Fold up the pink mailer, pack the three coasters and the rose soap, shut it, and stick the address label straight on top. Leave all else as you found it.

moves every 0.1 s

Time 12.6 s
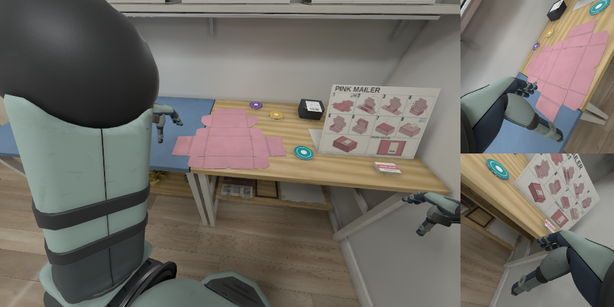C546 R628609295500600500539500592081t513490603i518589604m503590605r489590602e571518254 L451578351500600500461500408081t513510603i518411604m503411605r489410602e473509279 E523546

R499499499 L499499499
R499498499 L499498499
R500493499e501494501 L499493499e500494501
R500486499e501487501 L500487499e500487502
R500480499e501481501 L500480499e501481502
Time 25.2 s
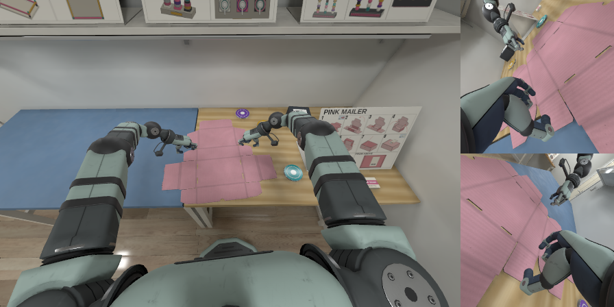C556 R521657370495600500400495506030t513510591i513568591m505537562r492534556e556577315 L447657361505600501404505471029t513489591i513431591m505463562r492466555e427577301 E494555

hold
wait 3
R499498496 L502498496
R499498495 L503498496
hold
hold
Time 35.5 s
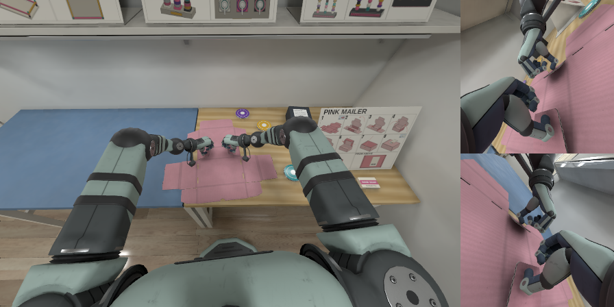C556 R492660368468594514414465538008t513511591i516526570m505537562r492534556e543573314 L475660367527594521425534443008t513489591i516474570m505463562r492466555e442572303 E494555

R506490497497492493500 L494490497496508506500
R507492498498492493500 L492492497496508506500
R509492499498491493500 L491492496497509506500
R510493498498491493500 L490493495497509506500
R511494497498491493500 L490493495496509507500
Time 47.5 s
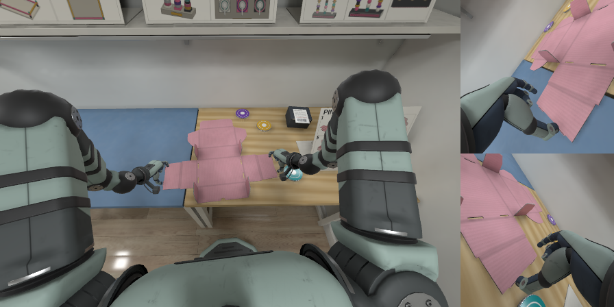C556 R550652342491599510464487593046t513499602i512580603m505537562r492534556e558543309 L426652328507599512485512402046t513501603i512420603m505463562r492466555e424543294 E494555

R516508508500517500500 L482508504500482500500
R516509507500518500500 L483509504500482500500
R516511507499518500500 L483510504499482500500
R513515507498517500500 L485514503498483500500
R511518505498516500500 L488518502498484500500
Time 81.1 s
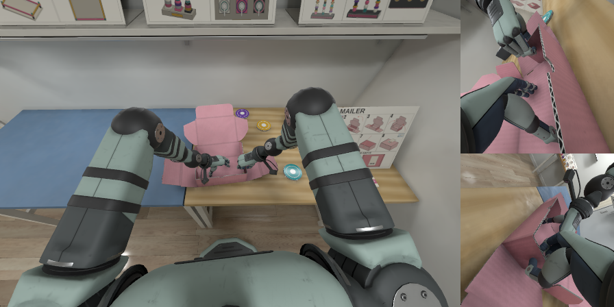C555 R514659340498599516400499491000t516528590i517540590m506538552r492536547e539552314 L487666341503600503416504446081t512512602i517411604m504411605r490410602e453557304 E494555

hold
Lm501513503
hold
hold
Lm501512502
Lt498494501
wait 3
L497502496t499489503i500501500m501508501r500502500e493497500
L497487497t500486503i500505501m500506500r500505500e490484497
L496469502497502501500t501486502i500508501m500507500r500509500
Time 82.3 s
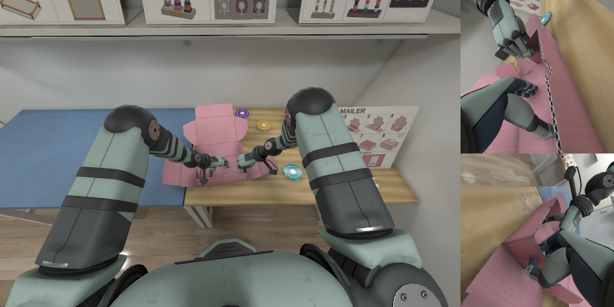C555 R514659340498599517400499491000t516528590i517540589m506538552r492536547e539552312 L486664339502600501415502447075t511503604i517413605m504417606r490412602e451554303 E494555

L492457506497504500500t501488500i500510500m499505499r500510500
L484460511494507498500t501491499i500510500m500508499r500511500
L475470517491510497500t501492500i500510500m500510500r500511500
L469479522489512497500t500492500i500510500m500511500r500511500
L467485523489513497500t500497500i500511500m500511500r500511500
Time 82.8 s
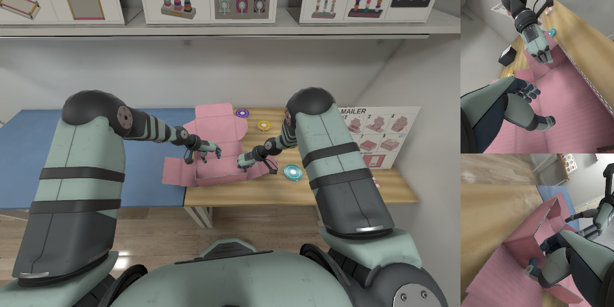C556 R514659340498599517400499491000t516528590i517540590m506538552r492536547e539552312 L477646345504599489409500459047t513488605i517429605m503428605r490428602e442547300 E494555

L468487523489513497500t500498500i500505500m500505500r500505500
L469488522489513498500t500498500i500505500m500505500r500505500
R502507499 L472492519491512499500t501486498i500508499m500504499
L474496517492510499500t500501500i500501500m500501500r500501500e484561501
L479502510493507498500t500499500i500501500m500501500r500501500e494553500
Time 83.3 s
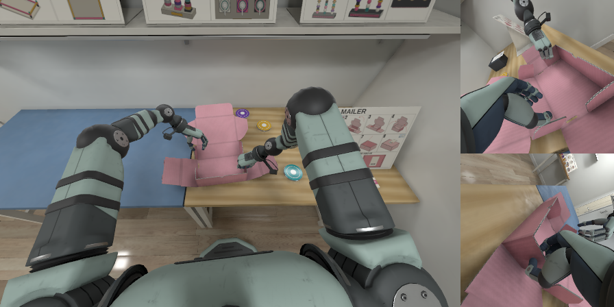C556 R515659340498599517400499491000t516528590i517540589m506538552r492536547e539552312 L462641356504596472402498480029t513479604i517439605m503437605r490436602e428571302 E494555

L487511500t500505501i500497501e499534500
L496515495499502500500t500502500i500499500e502517499
L501509495e502506500
Le502504500
L501500499500500500500
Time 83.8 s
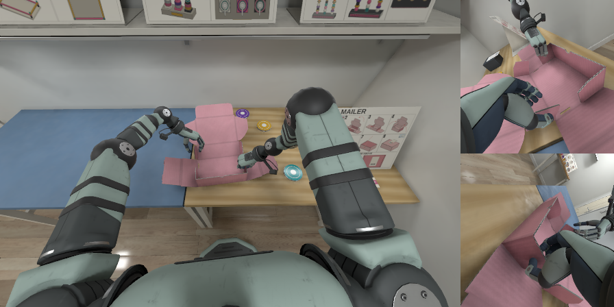C556 R514659340498599517400499491000t516528590i517540589m506538552r492536547e539552312 L459646356504595468401499484035t513484604i517437605m503437605r490436602e428580302 E494555

hold
L501500499
L501503498t500497500i500503500m500503500r500503500
L502510496t500495500i500505500m500505500r500505500
L502515495500499500500
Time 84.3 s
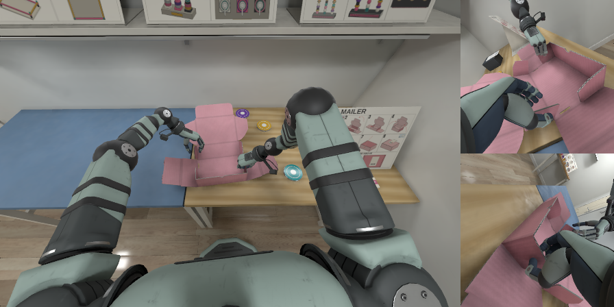C556 R514659340498599517400499491000t516528590i517540589m506538552r492536547e539552312 L459647356504595468401499484031t513483604i517439605m503439605r490439602e428581302 E494555

L501516495t500496500i500504500m500505500r500505500
L500511496t500496500i500505500m500505500r500505500
Lt500496500m500505500r500505500
L501501498t500496500i500505500m500505500r500505500
L501500499t500496500i500505500m500505500r500505500
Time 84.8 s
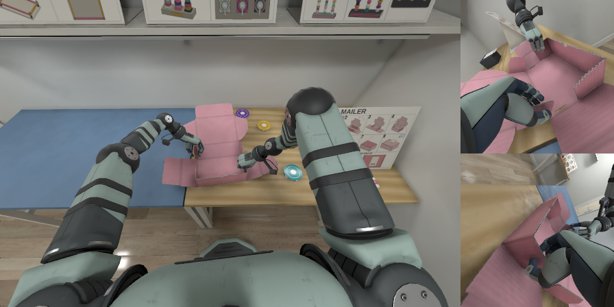C556 R515659340498599517400499491000t516528590i517540589m506538552r492536547e539552312 L459652354505595468401499483018t513477604i517446605m503446605r490446602e428584301 E494555

Lt500496500i500505500m500505500r500505500
Lt500496500i500505500m500505500r500505500
Lt500496500i500505500m500505500r500505500
Lt500496500i500505500m500505500r500505500
Lt500495500i500505500m500505500r500505500
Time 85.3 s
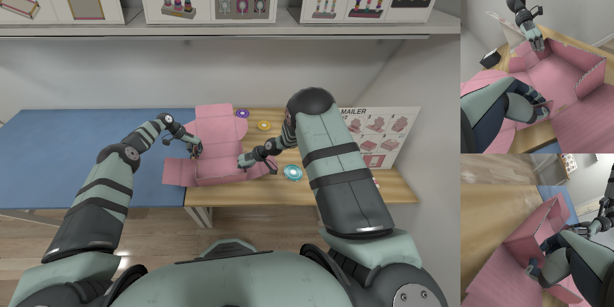C556 R515659340498599517400499491000t516528590i517540589m506538552r492536547e539552312 L459652355505595468401499483005t513471605i517453605m503454605r490453602e428584301 E494555

Lt500495500i500505500m500505500r500505500
hold
Lt501486494i500507496m500504497r500503499
Lt503471485i499515492m501508495r501505497
Lt506461473i498521486m501511492r501507496
